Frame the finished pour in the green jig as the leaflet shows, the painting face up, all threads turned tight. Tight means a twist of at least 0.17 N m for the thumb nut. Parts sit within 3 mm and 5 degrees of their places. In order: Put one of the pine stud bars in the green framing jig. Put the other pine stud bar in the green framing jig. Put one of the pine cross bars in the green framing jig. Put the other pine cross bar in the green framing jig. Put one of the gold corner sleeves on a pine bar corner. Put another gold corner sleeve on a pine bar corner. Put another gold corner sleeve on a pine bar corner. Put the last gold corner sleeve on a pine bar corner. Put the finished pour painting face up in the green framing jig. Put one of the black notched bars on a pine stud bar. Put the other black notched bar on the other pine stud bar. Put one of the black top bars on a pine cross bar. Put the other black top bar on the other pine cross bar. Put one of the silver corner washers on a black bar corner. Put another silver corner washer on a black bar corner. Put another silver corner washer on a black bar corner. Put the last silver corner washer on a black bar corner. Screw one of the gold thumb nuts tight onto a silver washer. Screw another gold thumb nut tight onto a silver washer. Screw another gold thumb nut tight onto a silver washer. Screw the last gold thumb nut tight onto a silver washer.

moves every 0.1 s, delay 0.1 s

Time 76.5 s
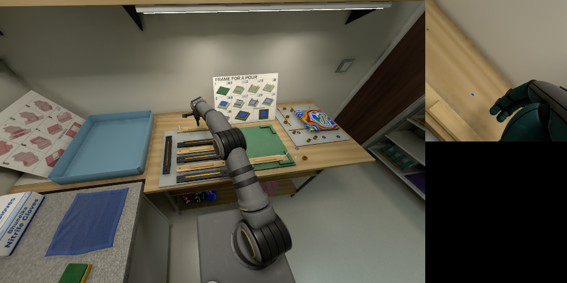C548 R477642423500600500488500599043t513511605i518567606m503567606e512580325 E491549

hold
hold
hold
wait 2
R501499499
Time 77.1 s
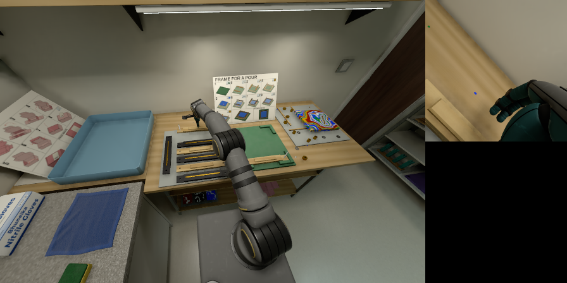C548 R477643423500600500489500599043t513511605i518567606m503567606e512581326 E491549

hold
hold
hold
R499508499
R497517498500501500500
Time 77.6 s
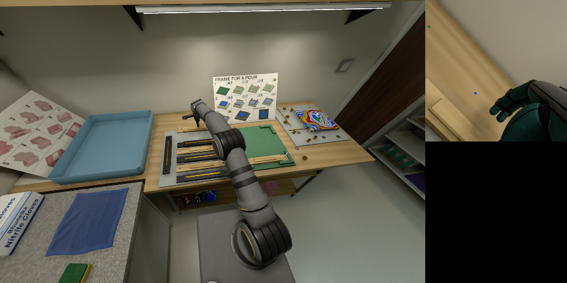C548 R477643423500600500489500599043t513511605i518567606m503567606e512580325 E491549

R496524497
R497526498
R498523499
R500518500
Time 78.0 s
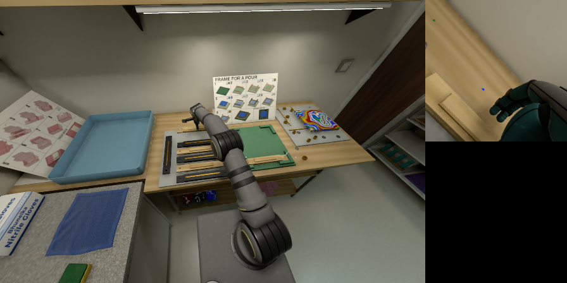C548 R476649422500600500489500599043t513511605i518567606m503567606e511582326 E491549

R500511500
hold
hold
hold
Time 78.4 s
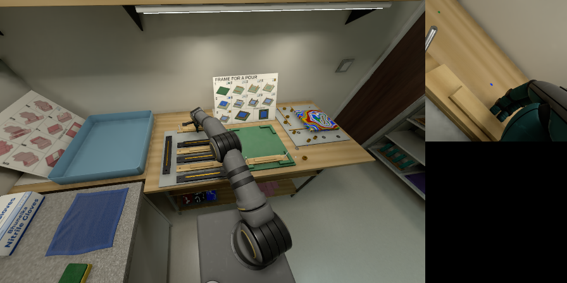C548 R476654422500600500489500599043t513511605i518567606m503567606e510584326 E491549

Rt500504500i500497500m500497500
Rt500506500i500495500m500494500
Ri500495500
Rt500505500i500494500m500494500
Rt500500499i500494500m500497500
